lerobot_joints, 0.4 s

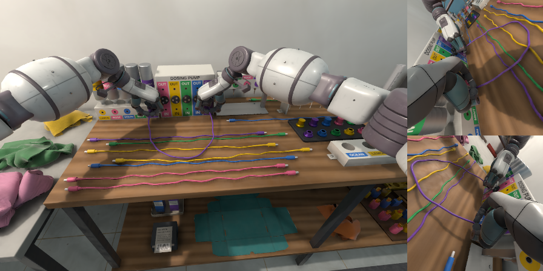R joints 118 31 -81 67 104 -60 -60, 941 -86 839, 25 -3 -97, 8 100 -1, 0, tips 25 48 133, 28 67 135, 9 54 88. L joints 115 35 -74 67 103 -65 -63, 938 159 838, 22 3 -97, -10 99 0, 0, tips 24 -48 133, 28 -65 135, 9 -55 88. Torso joints 287. Base. Head -5 38. Camera 257 -7 1249, 79 -6 -61, -8 -100 0
{"right_j1.pos": 118.5, "right_j2.pos": 30.9, "right_j3.pos": -81.1, "right_j4.pos": 67.4, "right_j5.pos": 104.4, "right_j6.pos": -59.7, "right_j7.pos": -60.0, "right_grip.pos": 0, "right_thumb_x.pos": 24.8, "right_thumb_y.pos": 48.3, "right_thumb_z.pos": 133.4, "right_index_x.pos": 28.1, "right_index_y.pos": 67.1, "right_index_z.pos": 135.1, "right_middle_x.pos": 8.8, "right_middle_y.pos": 54.4, "right_middle_z.pos": 88.1, "left_j1.pos": 114.7, "left_j2.pos": 35.3, "left_j3.pos": -74.0, "left_j4.pos": 67.1, "left_j5.pos": 102.8, "left_j6.pos": -65.0, "left_j7.pos": -62.9, "left_grip.pos": 0, "left_thumb_x.pos": 24.4, "left_thumb_y.pos": -47.7, "left_thumb_z.pos": 133.1, "left_index_x.pos": 27.8, "left_index_y.pos": -65.5, "left_index_z.pos": 134.6, "left_middle_x.pos": 8.8, "left_middle_y.pos": -54.5, "left_middle_z.pos": 88.4, "t1.pos": 286.7, "forward.pos": 0.0, "left.pos": 0.0, "turn_left.pos": 0.0, "pan.pos": -4.6, "tilt.pos": 38.2}

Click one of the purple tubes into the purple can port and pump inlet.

{"right_j1.pos": 118.3, "right_j2.pos": 29.5, "right_j3.pos": -80.9, "right_j4.pos": 64.5, "right_j5.pos": 104.0, "right_j6.pos": -59.8, "right_j7.pos": -63.1, "right_grip.pos": 0, "right_thumb_x.pos": 24.3, "right_thumb_y.pos": 52.3, "right_thumb_z.pos": 131.5, "right_index_x.pos": 28.6, "right_index_y.pos": 63.1, "right_index_z.pos": 133.3, "right_middle_x.pos": 8.8, "right_middle_y.pos": 54.4, "right_middle_z.pos": 88.2, "left_j1.pos": 115.2, "left_j2.pos": 32.8, "left_j3.pos": -73.7, "left_j4.pos": 62.0, "left_j5.pos": 103.3, "left_j6.pos": -67.0, "left_j7.pos": -66.9, "left_grip.pos": 0, "left_thumb_x.pos": 25.0, "left_thumb_y.pos": -52.9, "left_thumb_z.pos": 131.5, "left_index_x.pos": 28.9, "left_index_y.pos": -62.8, "left_index_z.pos": 133.2, "left_middle_x.pos": 8.8, "left_middle_y.pos": -54.6, "left_middle_z.pos": 88.6, "t1.pos": 286.7, "forward.pos": -0.1, "left.pos": 0.0, "turn_left.pos": 0.0, "pan.pos": -4.5, "tilt.pos": 38.2}
